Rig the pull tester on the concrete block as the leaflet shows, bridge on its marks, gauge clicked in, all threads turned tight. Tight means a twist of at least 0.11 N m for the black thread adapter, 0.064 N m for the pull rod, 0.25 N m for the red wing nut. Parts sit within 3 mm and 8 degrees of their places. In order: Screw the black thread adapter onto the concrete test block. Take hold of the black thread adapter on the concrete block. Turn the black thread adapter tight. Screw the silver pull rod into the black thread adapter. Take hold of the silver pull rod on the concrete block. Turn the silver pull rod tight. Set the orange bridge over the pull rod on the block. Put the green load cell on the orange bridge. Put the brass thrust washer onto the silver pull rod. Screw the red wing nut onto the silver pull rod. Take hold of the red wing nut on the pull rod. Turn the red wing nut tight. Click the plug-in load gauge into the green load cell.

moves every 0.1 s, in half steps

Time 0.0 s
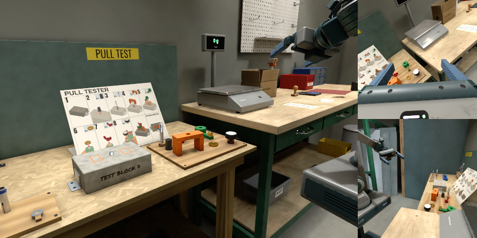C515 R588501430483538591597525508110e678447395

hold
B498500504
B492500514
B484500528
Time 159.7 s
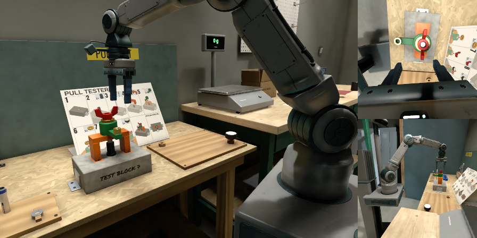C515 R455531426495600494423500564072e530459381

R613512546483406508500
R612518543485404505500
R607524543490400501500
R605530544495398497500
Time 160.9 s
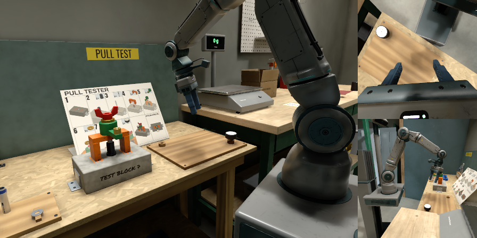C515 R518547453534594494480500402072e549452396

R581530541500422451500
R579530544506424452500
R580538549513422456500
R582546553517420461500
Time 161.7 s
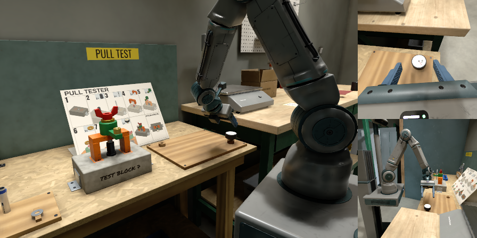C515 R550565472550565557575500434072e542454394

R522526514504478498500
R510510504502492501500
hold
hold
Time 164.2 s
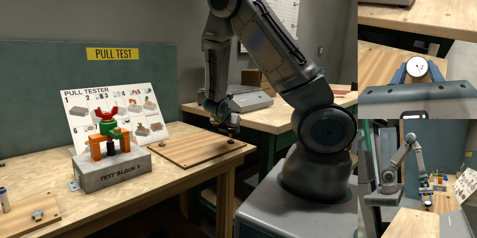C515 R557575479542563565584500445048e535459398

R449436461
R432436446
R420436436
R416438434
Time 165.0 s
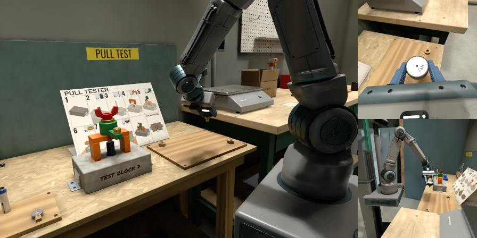C515 R526550455542563565584500445048e552449382

R406468428
R404472427
R403476426e460516470
R403476426
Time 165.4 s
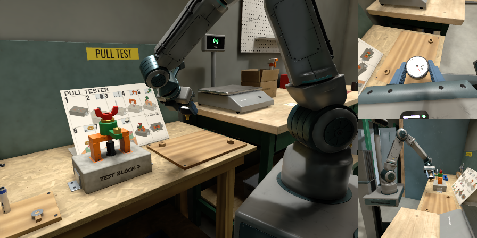C515 R506544440543563565584500445048e545451377

R404476427
R404478427
R406478428
R404478427
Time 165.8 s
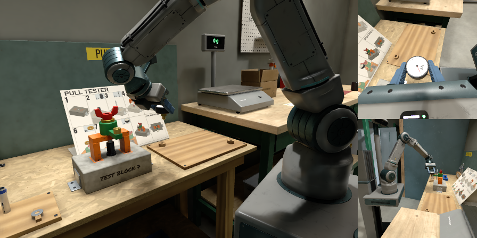C515 R486539424543563565584500445048e535456372

R404478427
R404484424
R404490424
R404496427
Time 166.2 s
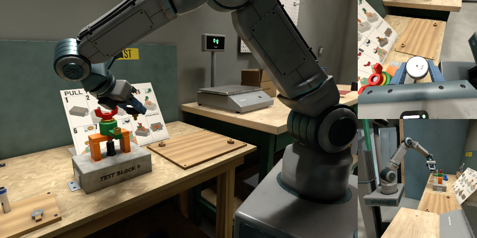C515 R466536409543563565584500445048e523465367

R406504428
R411508431
R429508444
R449506461
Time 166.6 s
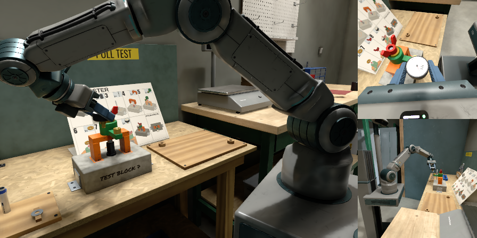C515 R448537395543562565584499445048e509481362

R472502480
R490500494
hold
R502498501
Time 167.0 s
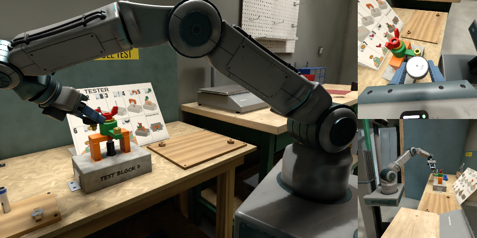C515 R444538392543563565584500446048e506485361

hold
hold
R515500521
R529502544e525464509
R539500559499500502500
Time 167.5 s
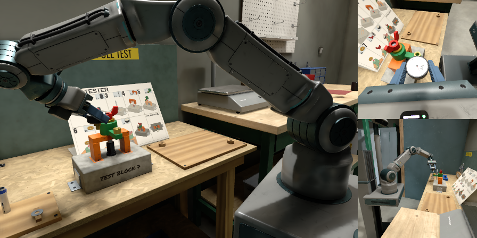C515 R446538394543562565584500446048e508481362

R537502558
R532504551
R526506542
R516510524
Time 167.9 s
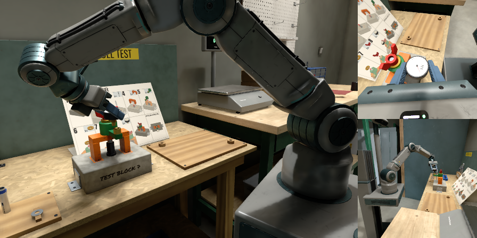C515 R454539407542563565584500446048e513475365

R507514511
R502518501
R500520500
R500520500
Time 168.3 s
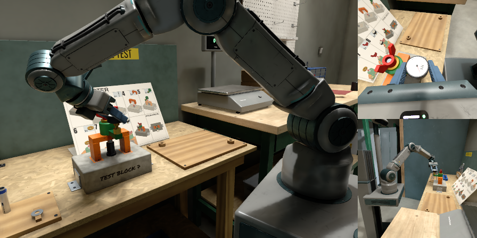C515 R455542408542563565584500446049e513475366

R500520500
R500520500
R500524500
R500526500
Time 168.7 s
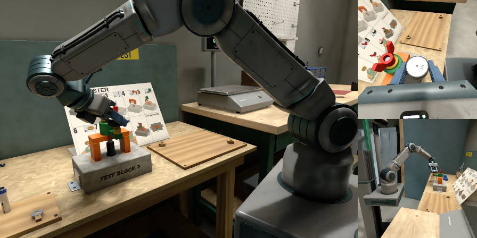C515 R455544408542562566584501445048e512476365

hold
hold
R500514500
R500504500
R500500500
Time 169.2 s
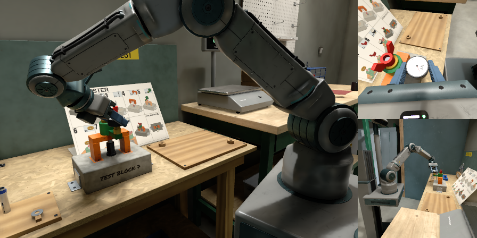C515 R455544408542562566584500446049e513476365

R500498500
R500496500
hold
hold
R500500500500500500500
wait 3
R500500500500500500513
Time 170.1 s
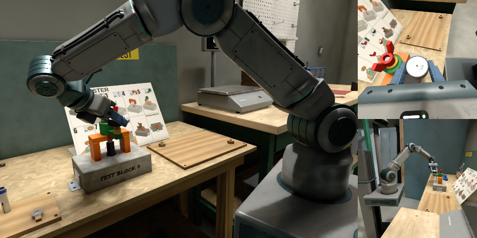C515 R455544408542563565584500446048e513475366

hold
hold
hold
R499492494
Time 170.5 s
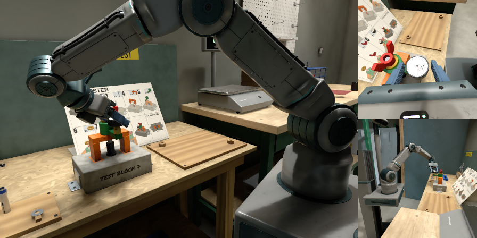C515 R455544408542563566584500446061e513475366

R490474482
R481454467
R475442461
R474436458
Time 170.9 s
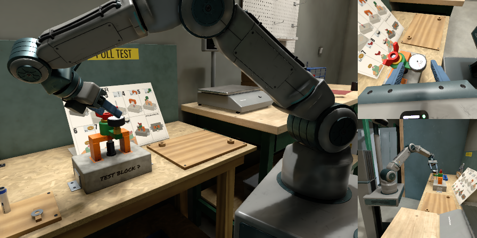C515 R451534402542563565584500446061e512476364

R474430458
R476430459
R481440467
R488460478
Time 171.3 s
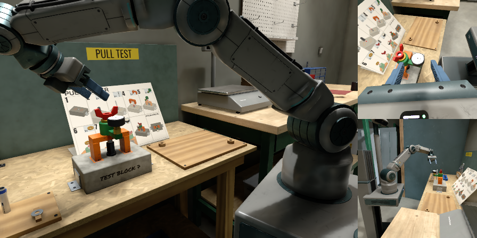C515 R446521394542563565584500446061e510480362

R494480491
hold
hold
hold
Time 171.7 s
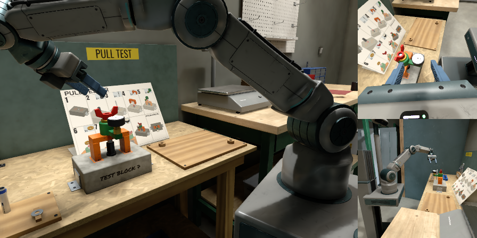C515 R445520393542563566584500446061e509481361

hold
hold
hold
hold
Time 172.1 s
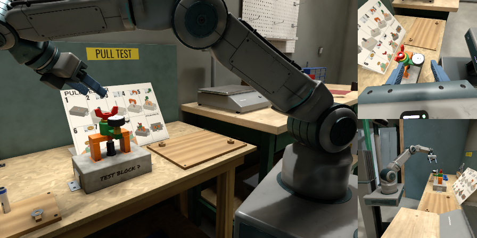C515 R445520393542563566584500446061e509481361

hold
hold
hold
hold
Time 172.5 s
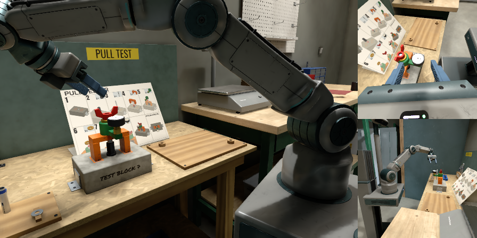C515 R445520393542563566584500446061e509481361

done
